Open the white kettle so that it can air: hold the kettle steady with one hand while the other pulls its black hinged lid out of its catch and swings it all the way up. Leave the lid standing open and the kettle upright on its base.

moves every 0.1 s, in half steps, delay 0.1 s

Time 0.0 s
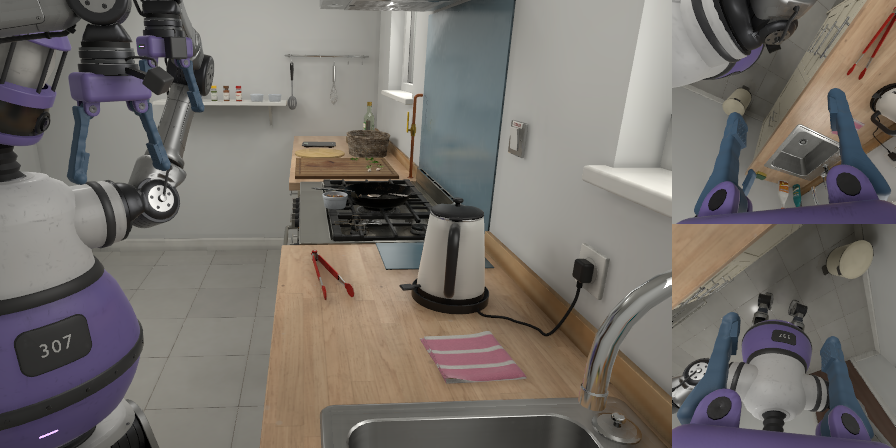C518 R428539415500600500434500425100e354503393 L424525484500600500566500575100e416509554

hold
L506504500498498500500
L514510501496494502500e520510507
L528518502494488506500e541522514
L542528502487482509500e547532523
L554538503483478511500
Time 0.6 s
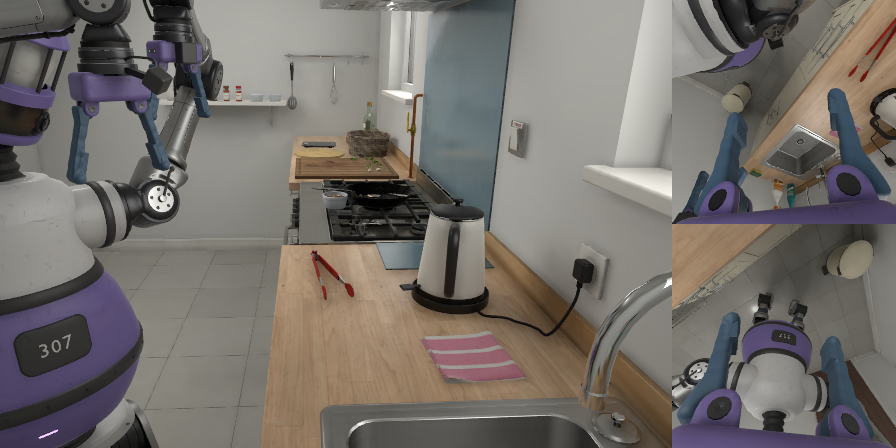C518 R429539414500600500434500425100e354503393 L430529485496600494559507580100e423513558

L562542504479474511500
L564542504477472511500e528552538
L564542504477472511500e522552537
L562540504477474511500
L560540503477474509500
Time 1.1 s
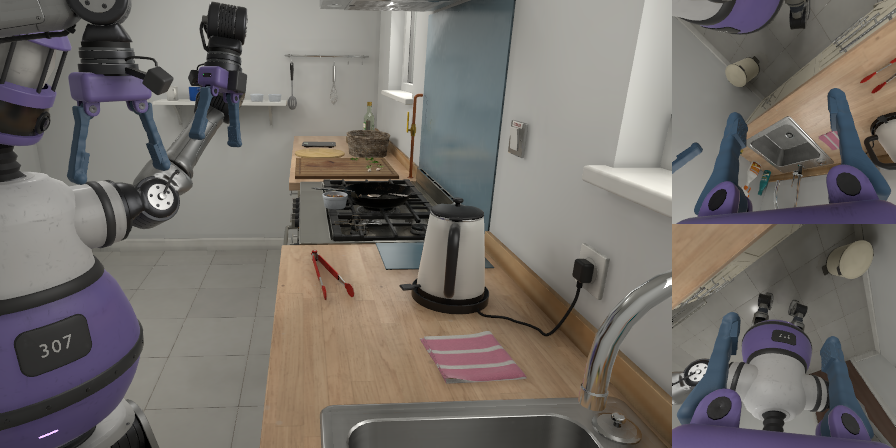C518 R428539415500600500434500425100e354502393 L446540486490596474538528588100e430525566

L560540503475474509500
L560538503475474509500
L558536503476474507500e531586524
L558536503474474506500e527592520
L556536501474476506500e513582519
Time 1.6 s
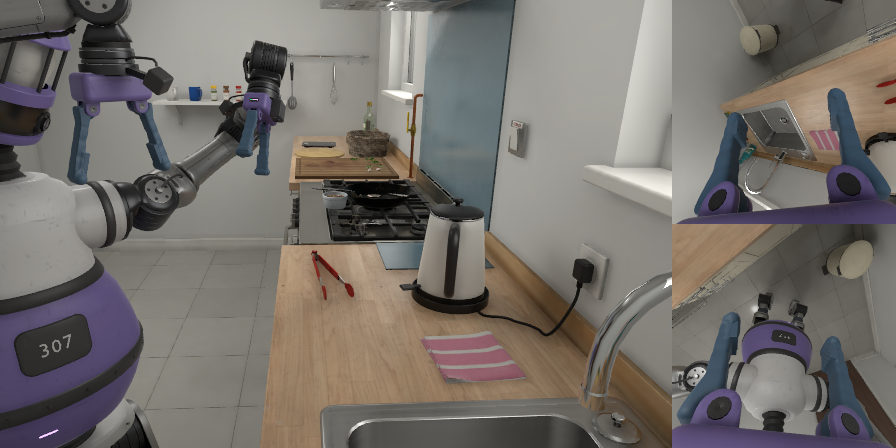C518 R428539415500600500434500425100e354503393 L464552487492584447510554584100e442552575

L554534499476476507495e481550525
L554534501476474507500
L554534505476474505492
L554534505476474505500
L554534505474472504497
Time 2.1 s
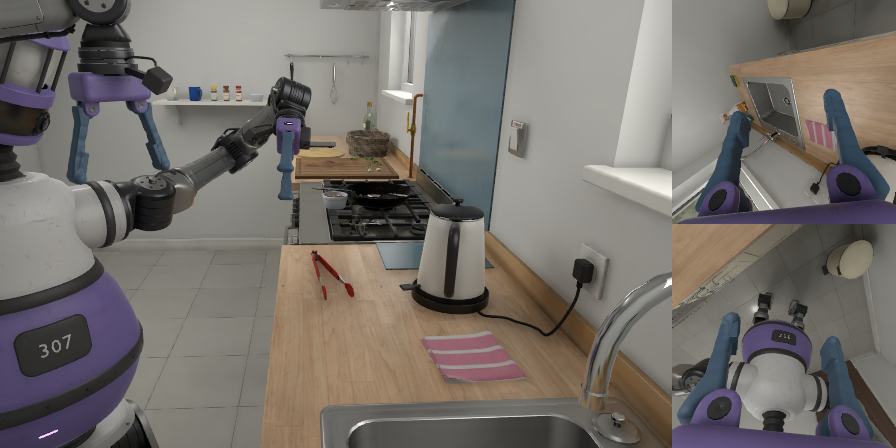C518 R428539415500600500434500425100e354503393 L479561487502568427488573568092e432560582

L554532505474472504500
L552530505476472505497
L552530503476474503500
L552530503476472503497
L550530505476472503500
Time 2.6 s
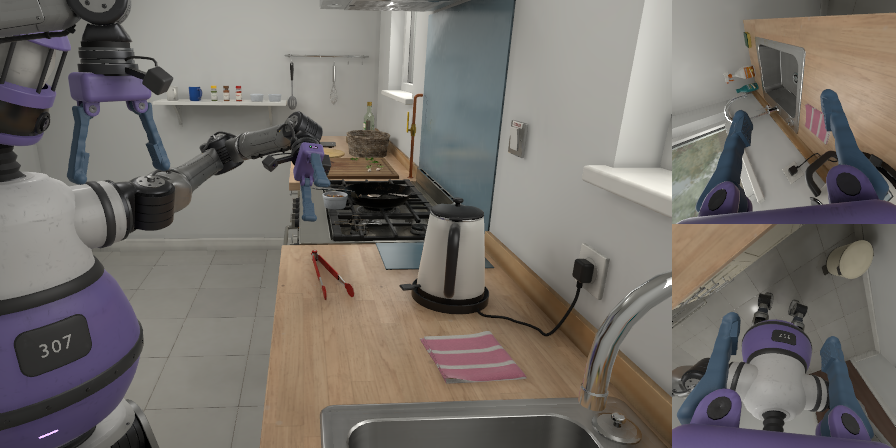C518 R429539415500600500434500425100e354503393 L494570488521549415470586542083e423562585

L548530505476472505497
L548528505476472505500
L550528507476472503500
L548528507476472503500
L548528505476470505495
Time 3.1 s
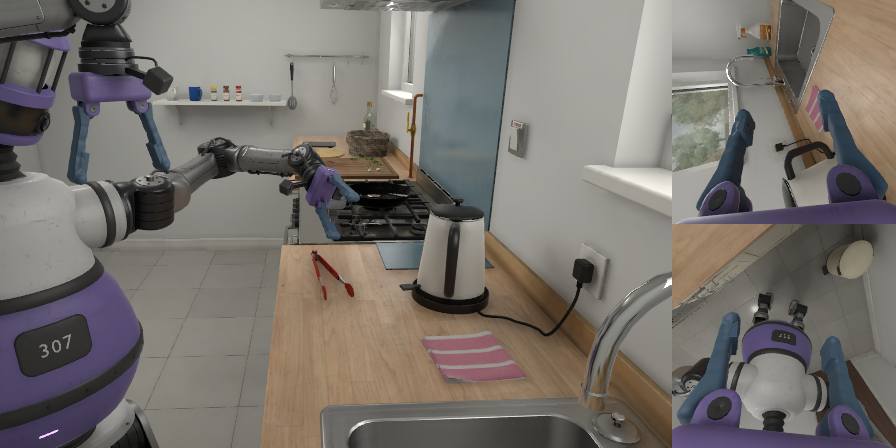C518 R429539415500600500434500425100e354503393 L507578490542530414460591512080e421566586

L546528505478470505500
L546528507478472503497
L546526507476472503500
L546526507478470505500
L544528507478470505500
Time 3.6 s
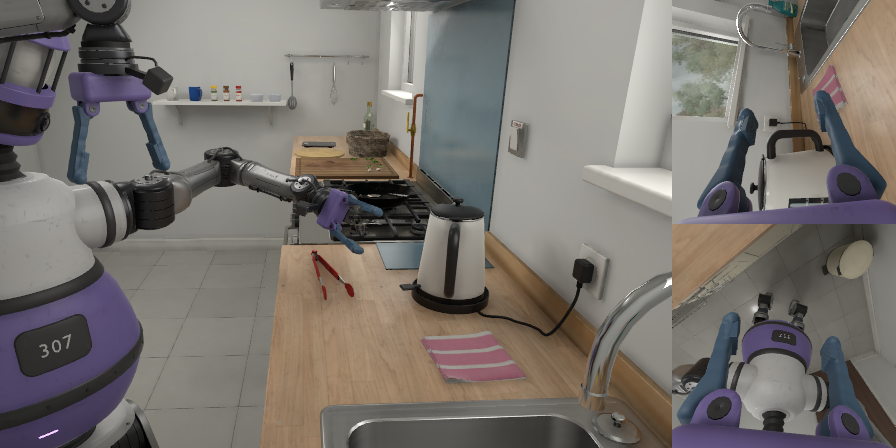C518 R429539415500600500434500425100e354503393 L520586491564513424457588480072e425572585

L544528507478470505496
L544526509478470505500
L544528509478470507500
L542526508478470507500
L542526508480470507500
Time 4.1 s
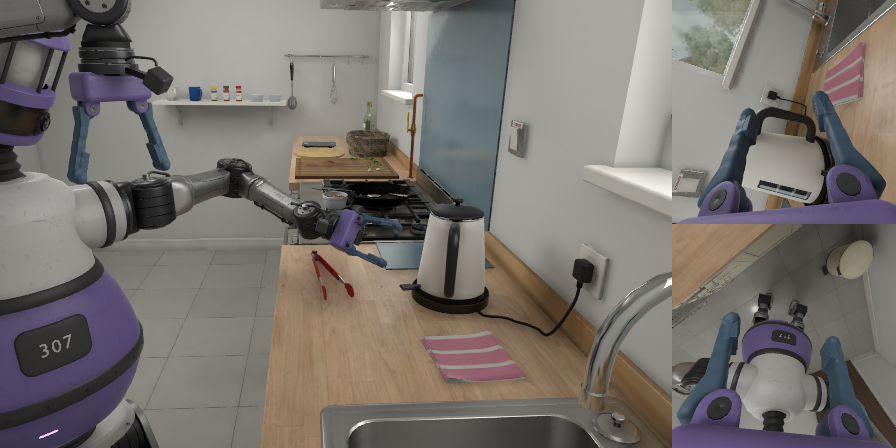C518 R428539415500600500434500425100e354503393 L531593493581503441462579452068e431578583

L540526508480470507500
L540528506478470507500
L538526506480472507500
L534522508484476507500
L526518507486480505500
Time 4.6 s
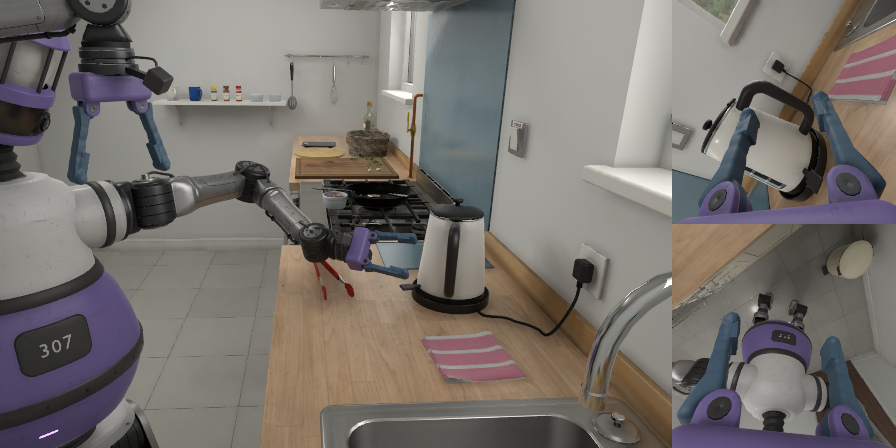C518 R429539415500600500434500425100e354503393 L543600495594500467475564428068e446579576

L516512503490486503500
L508506500496492502500
hold
hold
L502500500
L508500498
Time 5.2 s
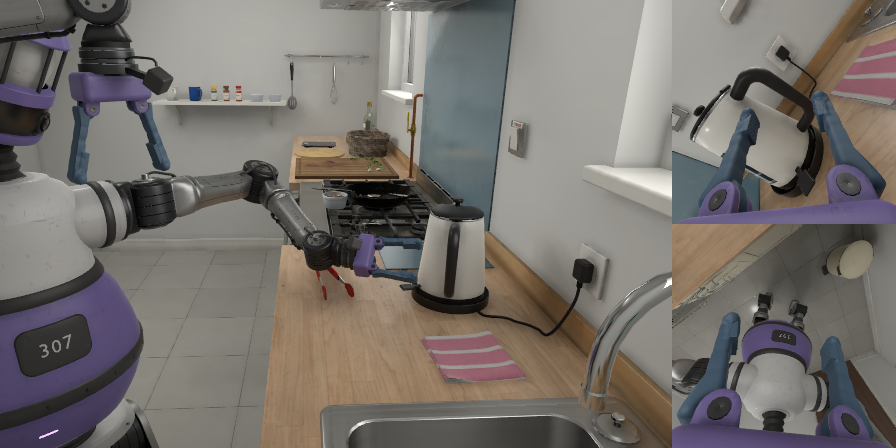C518 R428539415500600500434500425100e354503393 L545602496596500474479561423068e449578574

L514502495498500502500
L527502490
L539502484
L549504483
L555504483500502500495
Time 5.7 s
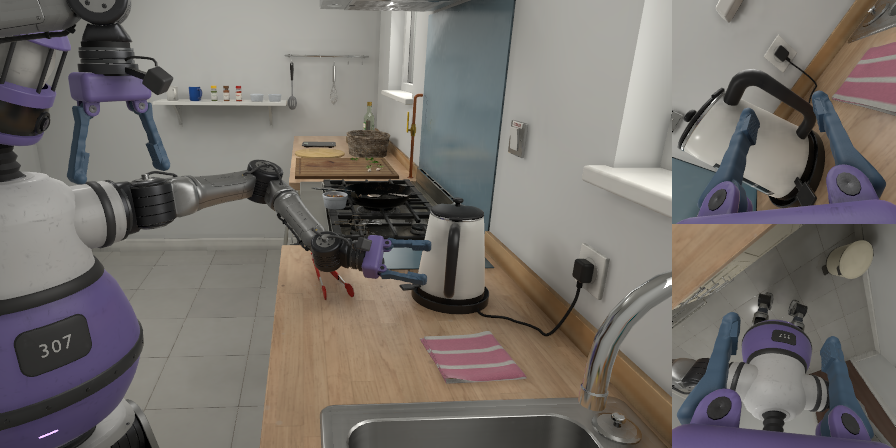C518 R428539415500600500434500425100e354503393 L552603493596500474479560423068e456577569

L551502485
L543500486500500500492
L531500490
L520500495
L510500499
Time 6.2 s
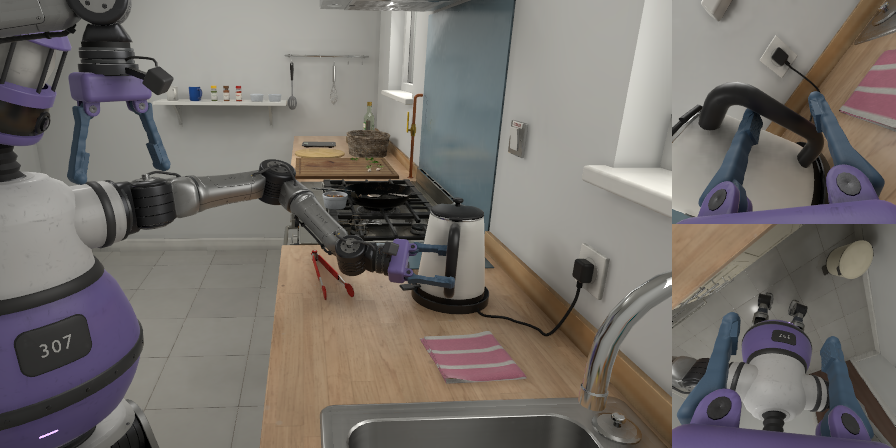C518 R429539415500600500434500425100e354503393 L564603490596500473478560423060e462576563

hold
hold
L500500500500500500480
hold
hold
hold
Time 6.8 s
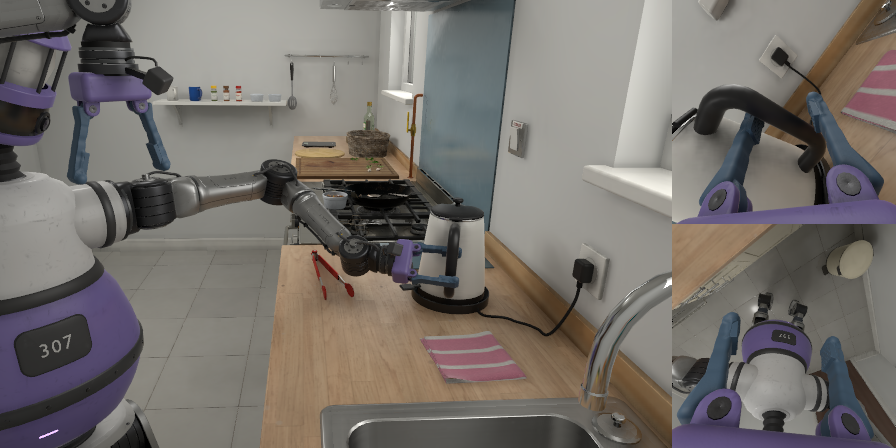C518 R428539415500600500434500425100e354503393 L565603490596500473478559423044e463575562

L498502498
L498502498502500500500
hold
hold
L500498498506500498500
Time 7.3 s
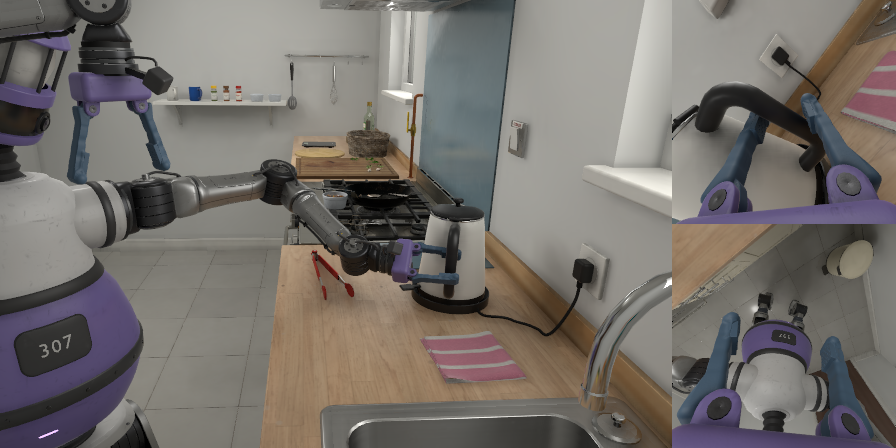C518 R428539415500600500434500425100e354503393 L565603490596500473478559422043e463575562

L500494498508500498500
L500488500508500496500
L500482500508500496500
R502502502502504500500 L500470500508500496500
R506504504506508500497 L496460498
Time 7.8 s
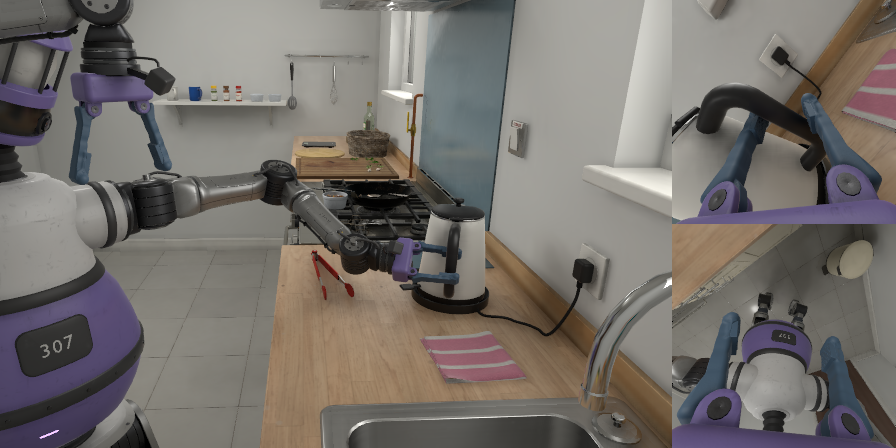C518 R429539415500600501433500426100e354503393 L565601490596501473478560423045e462575563

R512508507510512499500 L484450493510506495500
R518512509514516499493 L469446488510512495500
R525516513520522499500 L447444483510520495500
R533520516522526499497 L427456474510528495500e452518537
R535522518524528497500 L416466469508532494500
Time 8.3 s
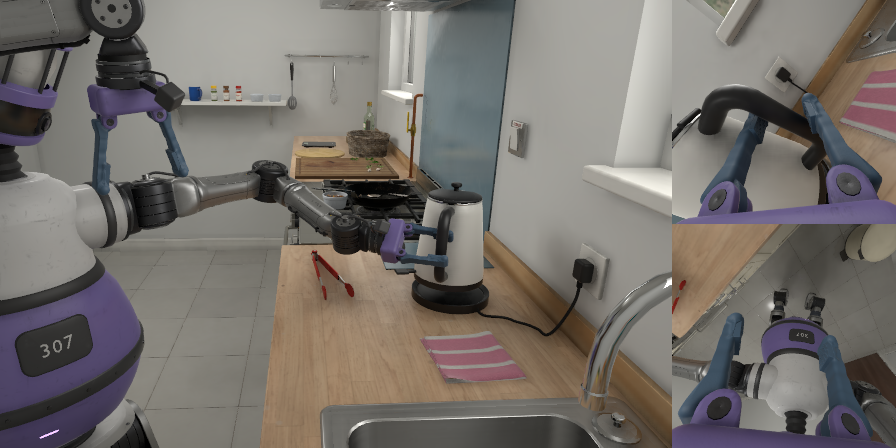C518 R436543418501599515421511440090e359506391 L554590486591501459467560427045e454577570

R535520520524530497496 L410474467506534494500
R535520518524530497500 L410476469508536492500
R535520516524528497496e515512489 L414480469508538492500
R537520516524528499500e513512491 L418486469508538492500
R537520518524530499497 L418488471507536490500
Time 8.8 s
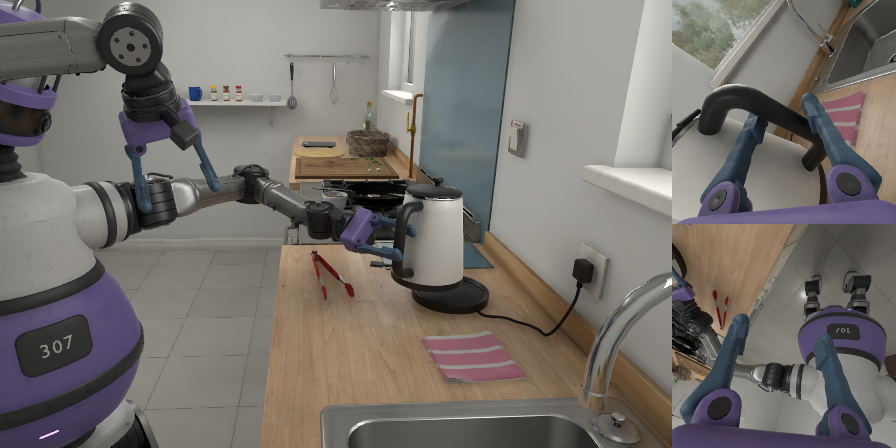C518 R447549423509593536408522468082e364511388 L531586478572501431444560442045e441581578

R537520518524530497500 L420490471507536490500
R535518516524528497496 L421492473507536490500
R535518516524528497500 L423494474507538490500
R537518516524530497496 L425498474507538490500
R537518518524528499500 L425498476505536490500
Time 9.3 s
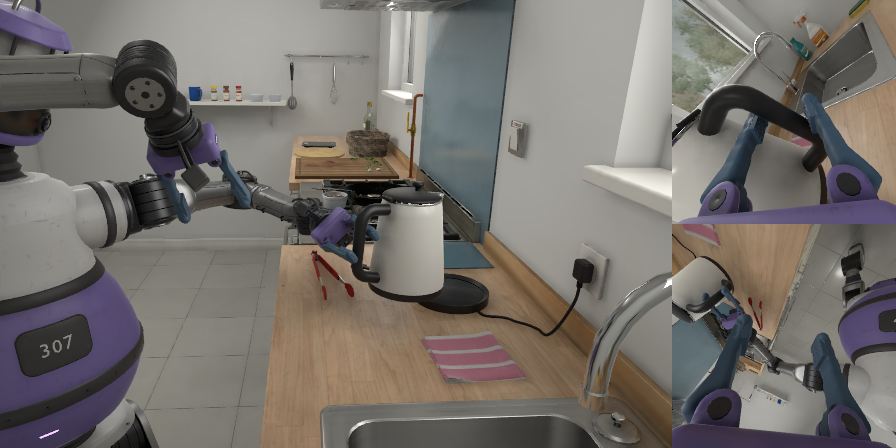C518 R458555428523582552404526501071e367515383 L510585471544500410428560465045e434587581

R537518518524528499497 L425500476505536490500
R537520518524530497500e506508492 L429500478505538490500
R537520516524530497496e504508494 L431502478503538490500
R537518514524528497500e508512492 L431504478501536490500
R537518516524528497497 L431506478501536490500
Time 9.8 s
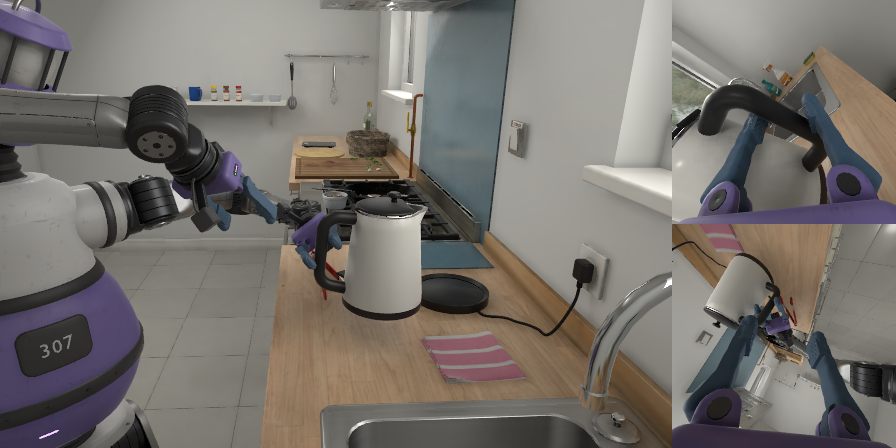C518 R469560433539569561408523533064e369518381 L491587465511499401421560491045e433591581

R537518516524530499500 L433506480501536490500
R537518516524530499496 L435506482501536490500
R539518516524528497500 L435508482501536490500
R539518514524528497496 L439510482499536490500
R537518514524528499500 L445520485499532490500
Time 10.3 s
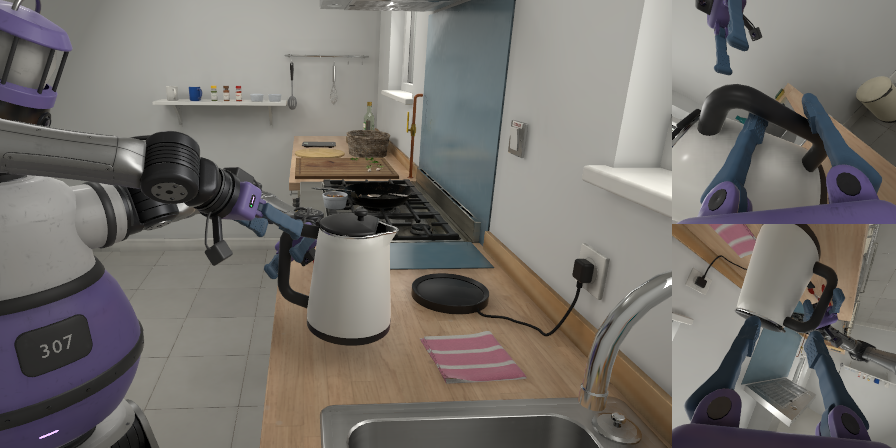C518 R481566438557554562422512561053e374523380 L474591460476499403422560518045e440589578

R535518514522528499500 L455530489499526490500e533470486
R531516514518526497500 L470536494497516490500e527468490
R525512509516520499497 L486538497497508490500e518478493
R518506507512514499500 L494528500
R510504505508510498500 L498516500
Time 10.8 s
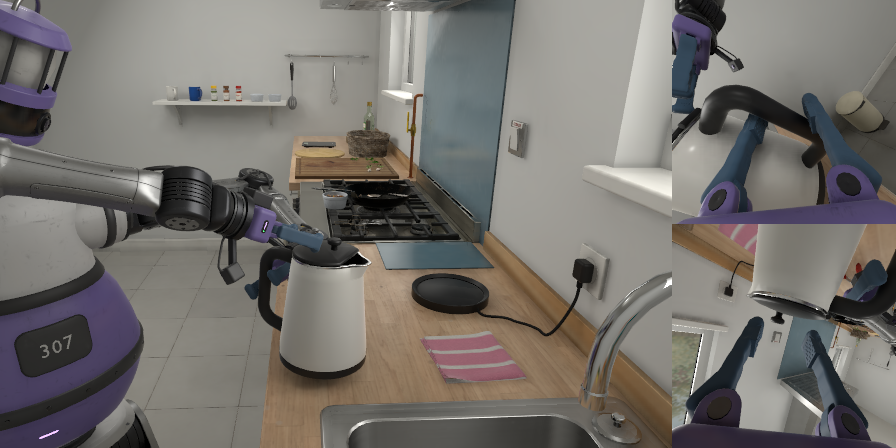C518 R489570441570543557436501577050e378527381 L467601458463500407426560530045e446583575

L498504500
L498498500
R498498500
hold
hold
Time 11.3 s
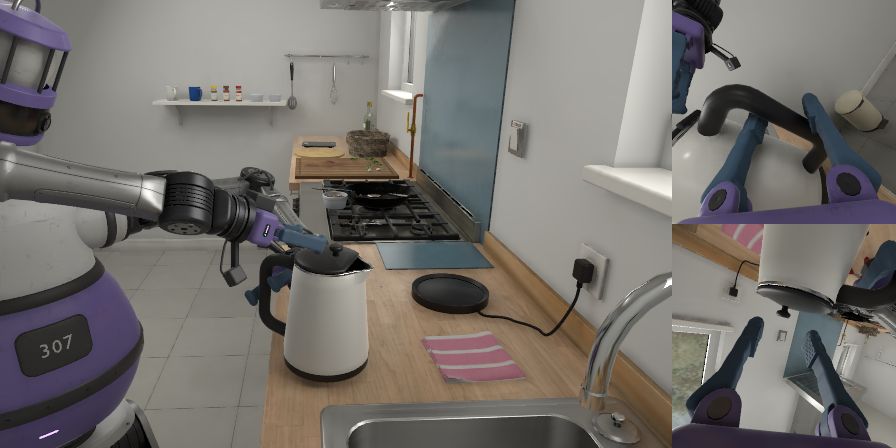C518 R490570441571542556438500578050e378528381 L467602458463499407425560529045e446583575

L498498498495500488500
L498502494493500488500
L500506494493500488500e512492493
L500510496
L498508500496500492500
